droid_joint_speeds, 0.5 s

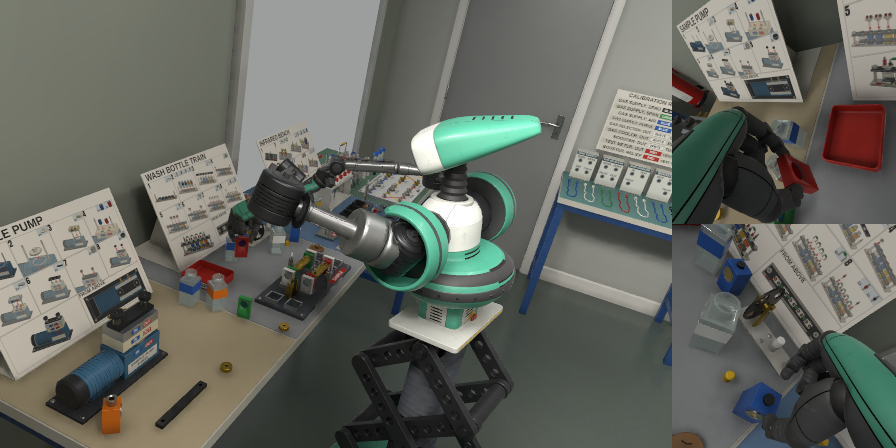R joints 94 43 -93 80 90 -47 -3, 631 -146 94, 0 -1 -100, 77 64 0, 26, tips 15 19 124, 15 76 125, 7 44 74, -10 40 66, -22 39 59. L joints 128 48 -119 114 73 -95 120, 500 240 180, 0 0 -100, -53 -85 0, 16, tips 15 -25 124, 16 -69 125, 6 -45 62, -10 -42 56, -22 -42 51. Torso joints 230. Base. Camera -440 1208 882, 51 -75 -42, -77 -61 17

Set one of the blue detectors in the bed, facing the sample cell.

[-0.12, -0.02, -0.02, -0.03, -0.07, 0.11, 0.02, 0.73, 0.000, 0.000, 0.000, 0.000, 0.000, 0.000, 0.000, 0.000, 0.000, 0.000, 0.000, 0.000, 0.000, 0.000, 0.000, 0.00, 0.00, 0.00, 0.00, 0.00, 0.00, 0.00, 0.99, 0.000, 0.000, 0.000, 0.000, 0.000, 0.000, 0.000, 0.000, 0.000, 0.000, 0.000, 0.000, 0.000, 0.000, 0.000, 0.000, 0.000, 0.000, 0.000]
